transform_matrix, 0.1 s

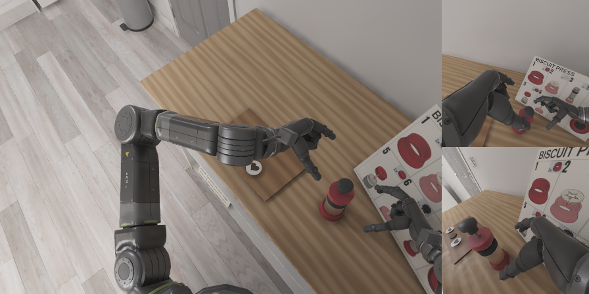R 597 54 982, -39 66 -64, 86 51 0, 96, tips 15 -11 123, 24 104 125, 6 104 126, -10 41 66, -22 39 60. L 512 187 1169, 39 -60 -70, -84 -54 -1, 62, tips 15 6 125, 15 -99 126, 7 -43 74, -10 -40 66, -21 -40 59. Base. Camera 224 -10 1804, 16 47 -87, 84 -52 -13
right matrix: -0.328 0.862 -0.387 0.597 0.551 0.507 0.663 0.054 0.767 0.004 -0.641 0.982; gripper: 0.096; thumb: 0.015 -0.011 0.123; index: 0.024 0.104 0.125; middle: 0.006 0.104 0.126; ring: -0.010 0.041 0.066; little: -0.022 0.039 0.060
left matrix: 0.369 -0.843 0.391 0.512 -0.596 -0.537 -0.597 0.187 0.714 -0.012 -0.700 1.169; gripper: 0.062; thumb: 0.015 0.006 0.125; index: 0.015 -0.099 0.126; middle: 0.007 -0.043 0.074; ring: -0.010 -0.040 0.066; little: -0.021 -0.040 0.059
base: 0.000 0.000 0.000

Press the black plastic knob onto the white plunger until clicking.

done
